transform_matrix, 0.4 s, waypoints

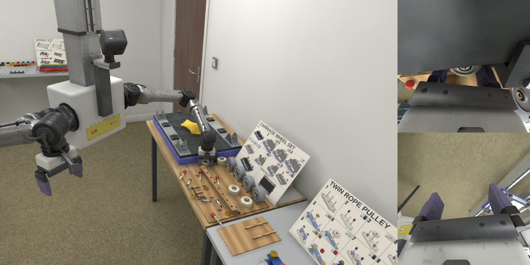R 406 -448 399, 0 0 -100, 0 -100 0, 94. L 456 404 13, 0 -1 -100, 84 54 0, 57. Base. Camera 1060 -832 932, -42 78 -46, 86 50 7
right matrix: 1.000 0.001 0.000 0.406 0.001 -1.000 -0.001 -0.448 0.000 0.001 -1.000 0.399; gripper: 0.094
left matrix: -0.541 0.841 0.001 0.456 0.841 0.541 -0.006 0.404 -0.006 -0.002 -1.000 0.013; gripper: 0.057
base: 0.000 0.000 0.000

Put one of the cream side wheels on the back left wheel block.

left matrix: -0.543 0.840 0.000 0.456 0.840 0.543 -0.002 0.404 -0.002 -0.001 -1.000 0.033; gripper: 0.047
